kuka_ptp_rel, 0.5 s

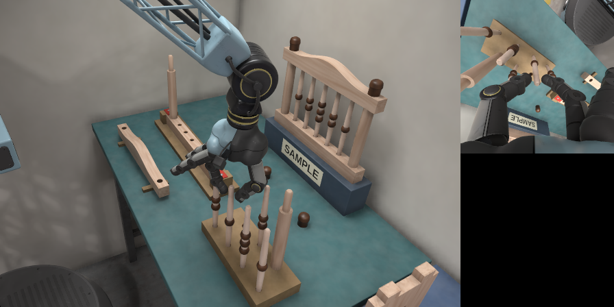R joints 70 38 35 103 -25 52 -140, 528 -438 215, -4 7 -100, -45 89 8, 18, tips 0 -23 176, 30 125 157, 0 18 178, -30 125 157. Torso joints 536. Base. Camera 145 -923 758, 49 64 -59, 81 -59 4

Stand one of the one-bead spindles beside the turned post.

PTP_REL {A1 0.03, A2 -0.06, A3 0.02, A4 0.05, A5 0.02, A6 0.02, A7 -0.01}
GRIP(0.0)
SET_thumb({thumb_x 0.0, thumb_y 7.2, thumb_z -2.4})
SET_index({index_x 0.0, index_y -2.3, index_z 1.2})
SET_middle({middle_x 0.0, middle_y -13.5, middle_z -5.1})
SET_ring({ring_x 0.0, ring_y -2.3, ring_z 1.2})
